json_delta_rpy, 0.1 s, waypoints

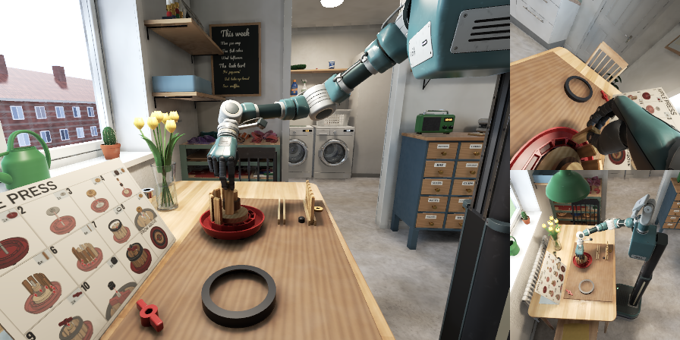R 531 6 930, -1 5 -100, -20 98 5, 4, tips 15 37 124, 24 56 126, 6 56 125, -10 43 56, -22 42 51. Base. Camera 254 612 1136, 31 -92 -24, -95 -31 -1

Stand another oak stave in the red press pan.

{"arm": {"position": {"x": 0.4, "y": -0.1, "z": -3.4}, "rotation": {"roll": 0.1, "pitch": -0.4, "yaw": -0.4}, "grip": 0.00, "thumb": {"thumb_x": 3.0, "thumb_y": 26.8, "thumb_z": -12.1}, "index": {"index_x": -3.5, "index_y": -15.0, "index_z": -6.2}, "middle": {"middle_x": -0.1, "middle_y": -12.2, "middle_z": -6.4}, "ring": {"ring_x": -0.2, "ring_y": -0.1, "ring_z": -0.2}, "little": {"little_x": 0.5, "little_y": -0.4, "little_z": 0.2}}, "base": {"forward": 0.0, "left": -0.1, "turn_left": 0.0}}
